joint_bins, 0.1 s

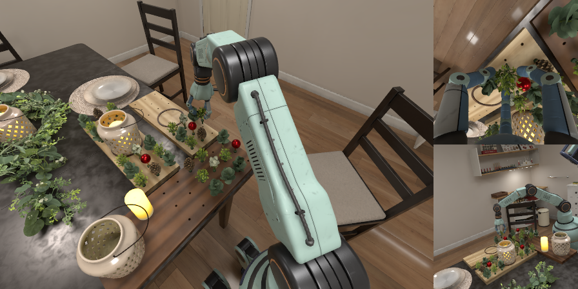R joints 23 41 65 9 64 -137, 565 -234 116, 4 5 -100, -34 94 3, 43, tips 0 -29 146, 27 15 146, -26 15 146. Torso joints 191. Base. Head -42 50. Camera 34 158 676, 48 -43 -76, -67 -74 0

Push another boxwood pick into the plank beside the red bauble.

128 129 129 127 126 129 52 128 128 128 128 128 128 128 128 128 128 128 128 128 128 128
